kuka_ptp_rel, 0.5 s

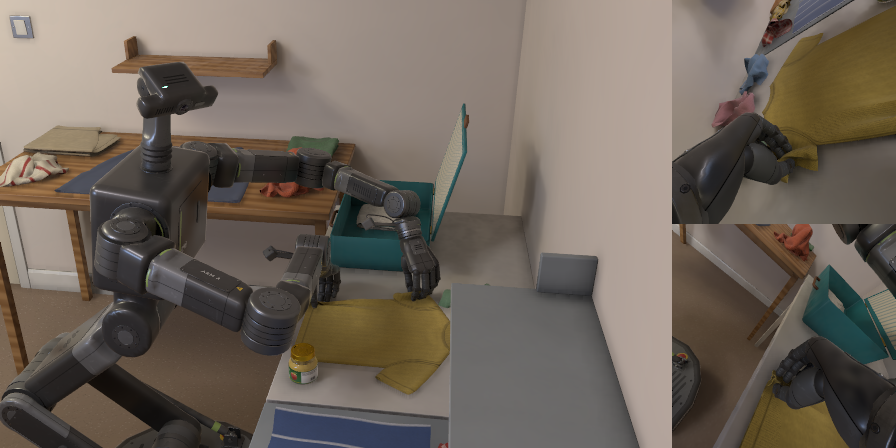R joints 83 19 -91 108 76 -51 -1, 364 99 16, 0 1 -100, 0 100 1, 9, tips 15 34 124, 21 59 125, 4 56 126, -12 55 122, -28 58 109. L joints 81 41 -79 78 95 -53 -29, 597 163 16, 0 0 -100, -52 86 -1, 8, tips 15 -35 124, 21 -59 125, 4 -57 125, -12 -56 122, -28 -58 109. Torso joints 207. Base. Camera 636 -1375 951, -13 89 -44, 99 15 0

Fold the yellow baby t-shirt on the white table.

R: PTP_REL {A1 -0.11, A2 0.61, A3 -0.01, A4 0.41, A5 0.04, A6 0.06, A7 -0.25}
R: GRIP(0.2)
R: SET_thumb({thumb_x -0.2, thumb_y 7.6, thumb_z 0.2})
R: SET_index({index_x 0.1, index_y -7.9, index_z 0.0})
R: SET_middle({middle_x -0.1, middle_y -6.7, middle_z 0.4})
R: SET_ring({ring_x -0.1, ring_y -6.4, ring_z -0.7})
R: SET_little({little_x 0.0, little_y -6.6, little_z 0.1})
L: PTP_REL {A1 0.03, A2 -0.57, A3 0.00, A4 -0.50, A5 -0.12, A6 0.00, A7 0.08}
L: GRIP(0.6)
L: SET_thumb({thumb_x -0.5, thumb_y -5.6, thumb_z 0.8})
L: SET_index({index_x 0.0, index_y 7.2, index_z 0.2})
L: SET_middle({middle_x 0.0, middle_y 8.2, middle_z 0.3})
L: SET_ring({ring_x -0.1, ring_y 7.3, ring_z 0.2})
L: SET_little({little_x 0.7, little_y 6.9, little_z 0.1})
